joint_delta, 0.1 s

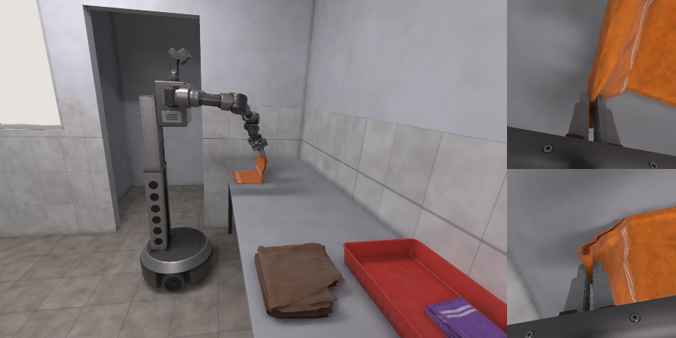R joints 88 8 -117 75 -54 -17 68, 657 -98 200, 40 0 -91, -91 0 -40, 6. L joints 88 8 -117 75 -54 -17 67, 657 103 201, 41 0 -91, -91 0 -41, 7. Torso joints 910. Base. Camera 310 -1749 638, 16 94 -30, 99 -15 4

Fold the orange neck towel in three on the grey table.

R496500498499503495499498 L496500499498503498499497
